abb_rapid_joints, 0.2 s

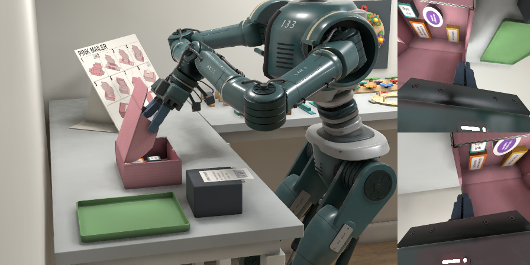R joints 76 40 -92 128 24 -84 85, 484 -107 927, 77 4 -63, -10 99 -5, 2. L joints 71 35 -72 120 46 -94 67, 487 98 955, 58 -4 -82, 14 99 5, 2. Torso joints 362. Base. Camera 754 1653 1384, -23 -93 -27, -97 24 -2
T_ROB_R: MoveAbsJ [76.2,40.4,-92.4,127.5,23.9,-84.1,84.9], vmax, fine, tool0;
T_ROB_R: g_MoveTo 2.1;
T_ROB_L: MoveAbsJ [71.4,35.2,-72.1,119.8,45.8,-93.7,67.0], vmax, fine, tool0;
T_ROB_L: g_MoveTo 1.8;
Set_torso [361.8];
Set_base [0.0,0.0,0.0];

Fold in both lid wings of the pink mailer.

T_ROB_R: MoveAbsJ [73.6,35.5,-93.1,126.7,18.1,-92.0,94.2], vmax, fine, tool0;
T_ROB_R: g_MoveTo 0.0;
T_ROB_L: MoveAbsJ [69.7,33.2,-73.5,121.7,39.3,-97.0,77.6], vmax, fine, tool0;
T_ROB_L: g_MoveTo 0.1;
Set_base [-0.2,-0.1,0.0];
